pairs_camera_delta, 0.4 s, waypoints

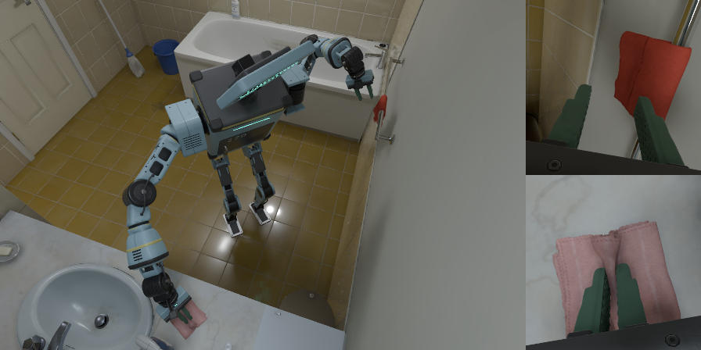R -279 529 1116, 36 78 51, -69 59 -42, 8. L 478 -366 1408, 48 63 61, 81 -6 -58, 41. Camera 2039, 0 -57 -82

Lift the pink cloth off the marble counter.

R: position x=+6 y=-56 z=-71 rotation rx=+0.6 ry=-0.3 rz=+0.2 grip=-4 | L: position x=-55 y=+43 z=-37 rotation rx=+13.3 ry=-0.6 rz=+24.9 grip=+27
